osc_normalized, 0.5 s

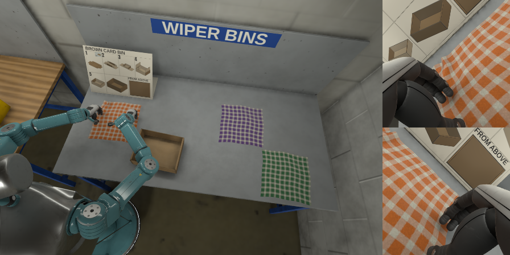R 633 -123 848, 1 0 -100, 100 10 1, 37, tips 15 20 125, 21 73 125, 4 73 125. L 613 91 849, 1 0 -100, -100 -10 -1, 37, tips 15 -21 124, 21 -73 125, 4 -73 125. Base. Camera 110 -547 1978, 44 5 -90, 20 -98 5

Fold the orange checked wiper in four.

[0.001, -0.001, -0.048, 0.000, 0.000, 0.000, 0.22, 0.000, 0.000, 0.000, 0.000, 0.000, 0.000, 0.000, 0.000, 0.000, 0.000, 0.000, -0.053, 0.003, 0.002, 0.006, 0.22, 0.000, 0.000, 0.000, 0.000, 0.000, 0.000, 0.000, 0.000, 0.000, 0.000, 0.000, 0.000]
